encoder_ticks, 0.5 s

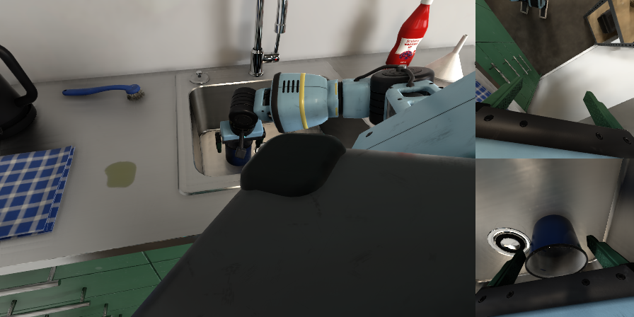R joints 54 74 -51 97 53 -66 72, 468 -540 54, 25 -24 -94, 70 71 0, 110. L joints 4 129 36 106 128 -90 35, 417 344 441, 0 0 -100, 0 100 0, 110. Torso joints 437. Camera 143 -66 608, 39 -56 -73, -82 -57 0
2667,2884,1469,3153,2649,1294,2870,110,2089,3511,2461,3258,3500,1028,2446,110,437

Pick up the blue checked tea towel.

2728,2951,1531,3256,2736,1178,2836,110,2089,3511,2460,3257,3500,1028,2446,110,437
